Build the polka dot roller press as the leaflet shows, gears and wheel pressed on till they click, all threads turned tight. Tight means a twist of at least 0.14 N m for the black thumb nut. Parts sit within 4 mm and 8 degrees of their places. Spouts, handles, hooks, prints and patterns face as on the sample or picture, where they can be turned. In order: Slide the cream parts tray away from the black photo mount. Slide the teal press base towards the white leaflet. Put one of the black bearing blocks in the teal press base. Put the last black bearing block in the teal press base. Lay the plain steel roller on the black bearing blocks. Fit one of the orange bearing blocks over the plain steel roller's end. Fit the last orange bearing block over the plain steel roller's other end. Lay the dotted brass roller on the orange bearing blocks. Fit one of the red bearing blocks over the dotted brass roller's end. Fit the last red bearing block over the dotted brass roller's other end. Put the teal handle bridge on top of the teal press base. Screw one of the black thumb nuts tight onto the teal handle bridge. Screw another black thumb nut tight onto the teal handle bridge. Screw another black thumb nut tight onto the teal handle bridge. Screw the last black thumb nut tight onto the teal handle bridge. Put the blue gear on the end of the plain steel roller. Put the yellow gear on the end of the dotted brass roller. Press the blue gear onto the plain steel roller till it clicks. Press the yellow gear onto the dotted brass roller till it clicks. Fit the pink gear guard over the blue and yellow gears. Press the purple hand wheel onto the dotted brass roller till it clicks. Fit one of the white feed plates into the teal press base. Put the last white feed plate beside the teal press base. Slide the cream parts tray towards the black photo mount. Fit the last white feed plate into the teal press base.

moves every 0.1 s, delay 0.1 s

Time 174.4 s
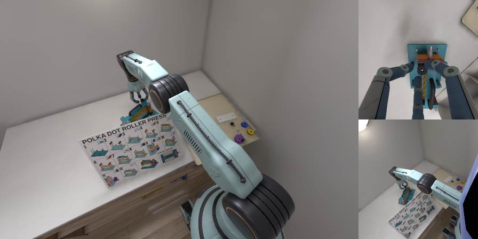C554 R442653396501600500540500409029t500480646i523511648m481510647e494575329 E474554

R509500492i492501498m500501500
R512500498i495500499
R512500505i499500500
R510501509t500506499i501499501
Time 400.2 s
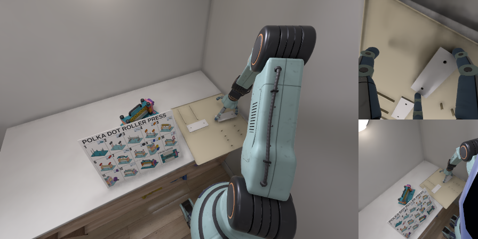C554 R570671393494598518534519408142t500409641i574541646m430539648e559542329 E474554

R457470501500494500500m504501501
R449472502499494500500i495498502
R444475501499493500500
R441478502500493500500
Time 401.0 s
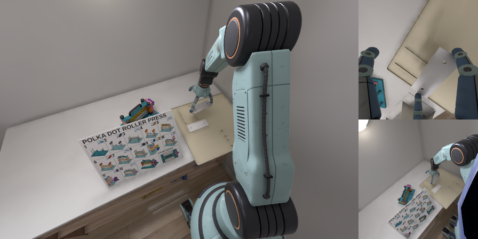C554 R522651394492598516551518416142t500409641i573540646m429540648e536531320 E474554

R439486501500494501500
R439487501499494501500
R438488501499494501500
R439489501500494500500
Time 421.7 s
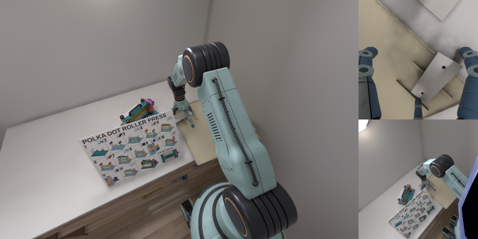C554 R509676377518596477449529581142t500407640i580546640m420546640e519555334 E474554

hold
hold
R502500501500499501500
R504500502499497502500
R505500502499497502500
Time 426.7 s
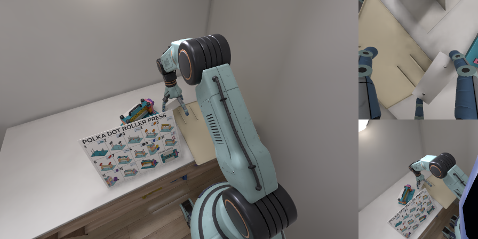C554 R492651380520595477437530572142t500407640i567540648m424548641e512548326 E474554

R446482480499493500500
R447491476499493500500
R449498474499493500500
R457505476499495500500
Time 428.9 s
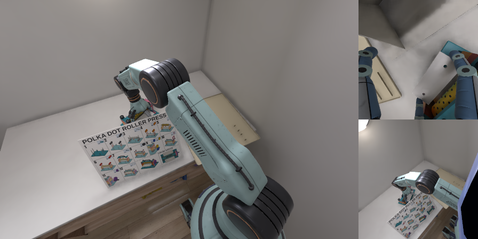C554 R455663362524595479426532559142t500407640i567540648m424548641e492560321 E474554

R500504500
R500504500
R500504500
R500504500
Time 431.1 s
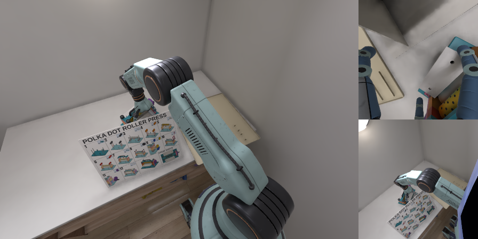C554 R462660366523595477427532560142t500405638i589543637m423549641e497558323 E474554

R550483523499506498500i477496511
R561486518500508497500i464495518
R564490510499509497500i462498516
R566494503500510496500i457500516
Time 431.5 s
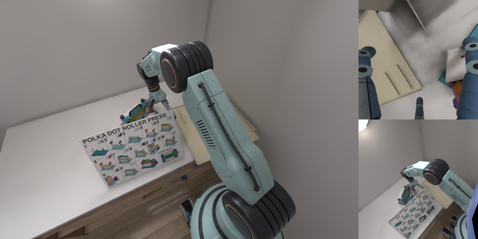C554 R485653372521594473430533564142t500405638i578532645m423549641e509548325 E474554

R563495496500509495500i470505507
R563494488499508496500t500501500i495507499m500499500
R563495484498507497500t500502502i519508493m499498500
R561496482498506497500t500503502i525507491m498498500
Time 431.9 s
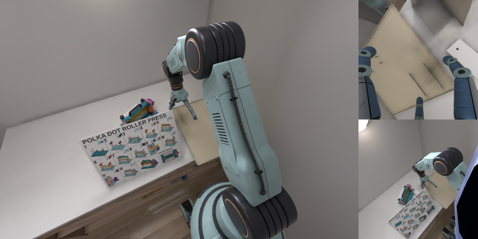C554 R513651368521593469439537571142t500406639i558541649m423548641e523538323 E474554

R560498481499506497500i520504492m498498500
R559499478499505498500i511502495
R559500475498505498500
R557502473498505498500
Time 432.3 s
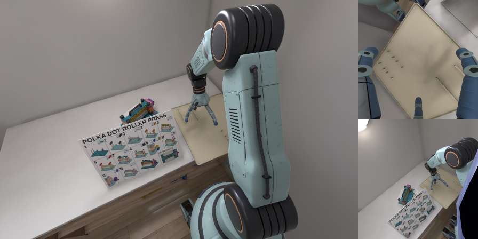C554 R539650358521592466446540575142t500408640i578545642m421546641e535531319 E474554

R556503471498506498500
R555504469498506498500
R552506467498505497500
R549508463498505497500
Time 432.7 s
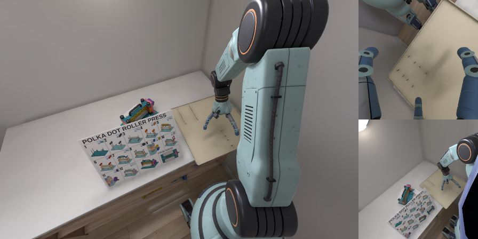C554 R566653343520590461455543578142t500408641i579546641m421546641e546527316 E474554

R546510459498505497500
R539513456498505498500
R531516454498505498500
R520517458498504497500
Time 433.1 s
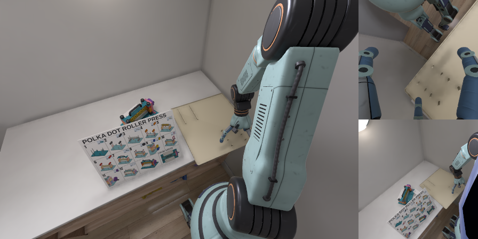C554 R581658325519589458462546580142t500408641i579546641m421546641e555525314 E474554

R510516465499504498500
R504512476499502499500
R501508486499501499500
R500504494
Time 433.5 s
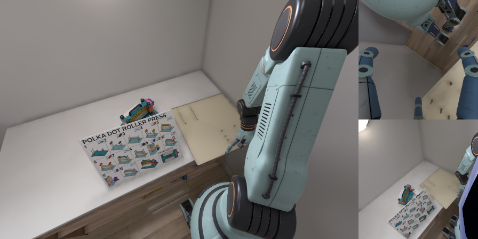C554 R584663314519588456466548581142t500408641i579546641m421546641e558527315 E474554

hold
hold
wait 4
R499504499
R498509498
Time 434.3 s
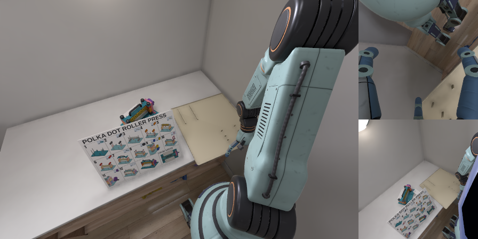C554 R584664314519588456466548581142t500408641i579546641m421546641e559527316 E474554

R496515498
R496520498
R496520499
R496517502
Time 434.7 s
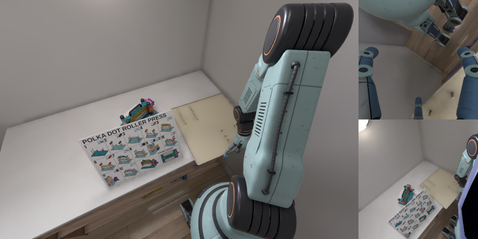C554 R582672313519588456466548581142t500408641i579546641m421546641e559533322 E474554

R496511505
R495507508
R493503513
R492501517
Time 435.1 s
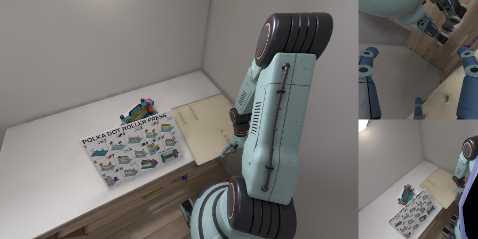C554 R580676316519587455466548581142t500408641i579544642m421544642e558536325 E474554

R489500523
R486500528m499502499
R484500532i501504498m499504498
R484500534m499505498
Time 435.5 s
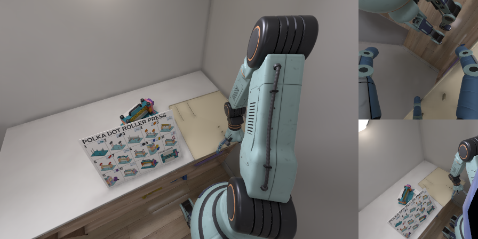C554 R573675329519587455466548581142t500408641i578542642m422542642e554539328 E474554

R484500533i502506498m499506498
R484501533i502507497m499506497
R484501534i502508497m499507497
R484501534m498508497
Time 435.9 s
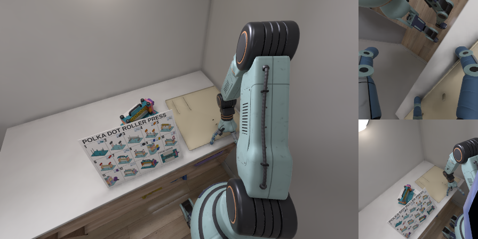C554 R567675342519587455466549580142t500408641i578544642m422544641e549542331 E474554

R484501533i502508497
R484501533i503507497
R484501533
R483501533
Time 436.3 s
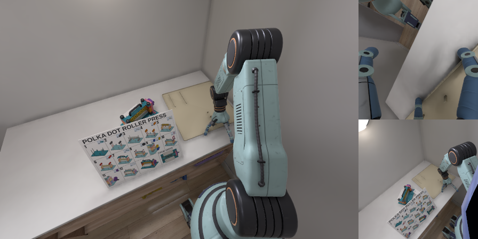C554 R561676354519587455466548581142t500408641i579546641m421546641e545548335 E474554

R484500533
R484500533i502504498
R485500532
R486501529i502503498
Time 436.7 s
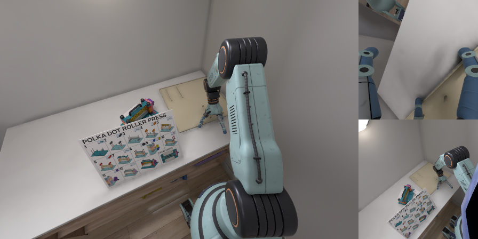C554 R554675367519587455466549580142t500408641i580547641m421546641e542555339 E474554

R489501523m499503499
R492500516i501503498
R496500508
Ri501503499
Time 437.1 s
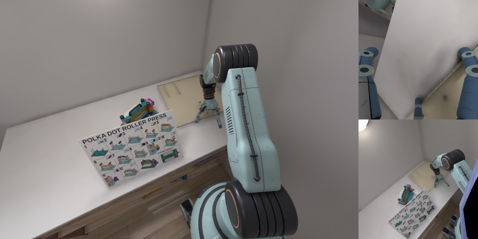C554 R550676374519588456466548581142t500408641i580548640m420547640e541559341 E474554

Rm500502499
Ri500501500
Ri500499500m500501500
hold
Ri499498501m501499501
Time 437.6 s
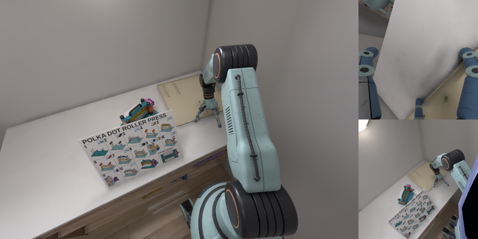C554 R550675374519588456466548581142t500408641i580547640m421548641e541559341 E474554

Ri499498501m501498501
hold
Rm500498500
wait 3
R500497499
R500493498
R496485499501498501500
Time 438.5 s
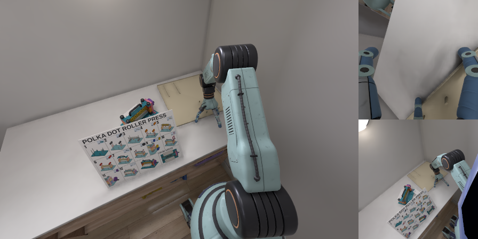C554 R550675374519588456466548581142t500408641i579546641m421546641e541557340 E474554

R488477501502496502500
R475470504502493502500
R464467507502491503500
R453468508503491503500
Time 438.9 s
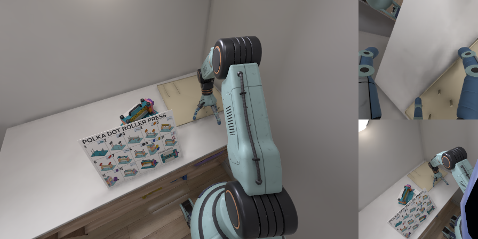C554 R543664375520589460458545579142t500408641i579546641m421546641e535549334 E474554

R447471507503491503500
R443474506503491503500
R440476505502491503500
R440480503502491502500
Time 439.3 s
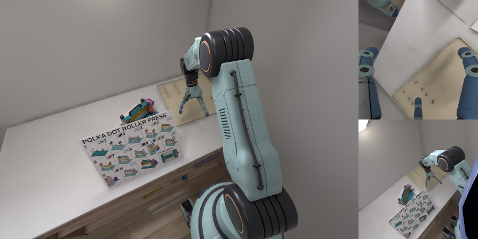C554 R519651378521592467445539574142t500408641i579546641m421546641e524545329 E474554

R439483502503492502500
R439485501503491502500
R439488498502490502500
R440494493502491502500
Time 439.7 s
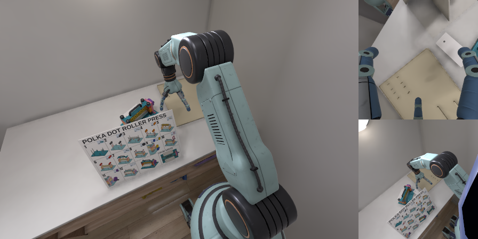C554 R492643379523594474434535567142t500408641i579546641m421546641e511547325 E474554

R444500490503491502500
R453507487503491502500
R465511486502492502500
R479511489501495501500
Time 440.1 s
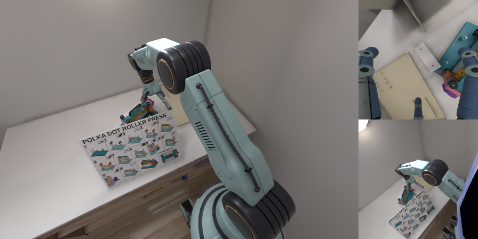C554 R468645373524595481424531557142t500408641i579546641m421546641e501551322 E474554

R491508493501497501500
R498505497
hold
R500500500
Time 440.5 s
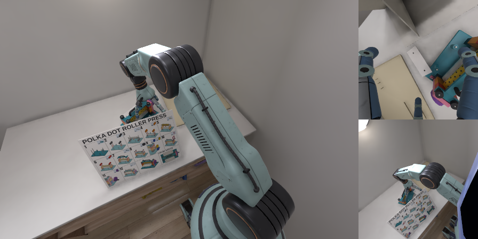C554 R465648371524596483422530556142t500408641i579546641m421546641e499551321 E474554

hold
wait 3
R500497500500502500500t500502501i496498502m503498502
R500494500501506501500t500511505i485491507m514492507
R500492500503514502500t500504502i494497503m505497503
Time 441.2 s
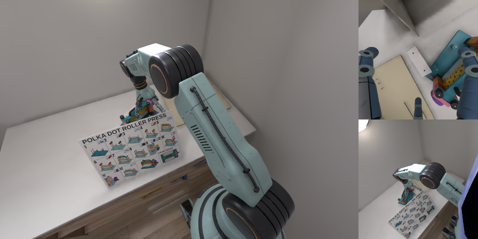C554 R465647371523596482424529558142t500409641i577545642m422545642e500550320 E474554

R501490500505522502500t500512505i484491506m516491506
R502490499506532503500t500496498i507504497m494504497
R502492499507541505500
R502495499506544506500
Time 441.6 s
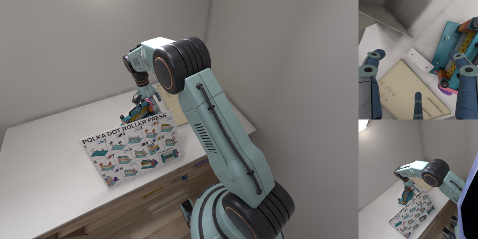C554 R465643371512598483452521585142t500416644i570541646m430541646e506543318 E474554

R502498498503545506500t500497499
R501502498501546506500
R502506499499547506500
R502510498496546506500
